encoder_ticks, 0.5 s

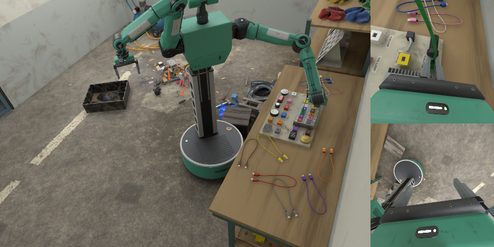R joints 153 -10 102 123 32 64 89, 261 -538 509, 0 0 -100, 0 -100 0, 110. L joints 71 55 -110 66 71 -94 153, 493 638 66, -51 51 -69, 70 71 1, 11. Torso joints 773. Base. Camera 1817 -521 1471, -72 12 -68, 28 95 -12
3785,1931,3213,3453,2417,2778,3055,110,2859,2677,802,2796,2850,979,3794,11,773,0,0,2048

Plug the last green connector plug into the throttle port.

3783,1927,3215,3452,2418,2781,3059,110,2840,2665,806,2769,2855,1000,3786,0,773,0,0,2048
